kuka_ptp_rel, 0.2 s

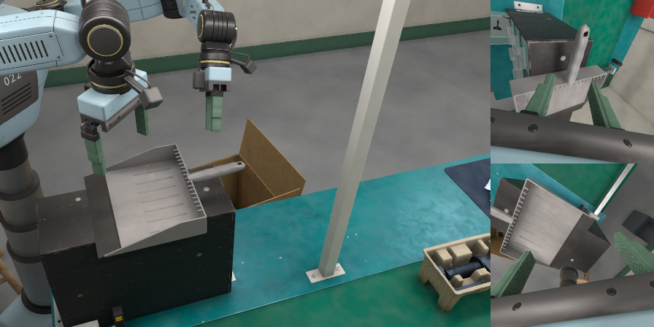R joints 131 16 -119 61 -49 97 -143, 515 -146 542, 0 0 -100, 0 -100 0, 110. L joints 103 40 -90 87 109 -65 -94, 548 117 430, 24 -51 -83, 56 -62 55, 46. Torso joints 346. Camera 945 -646 1060, -29 70 -65, 90 42 5

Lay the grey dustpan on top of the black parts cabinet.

END
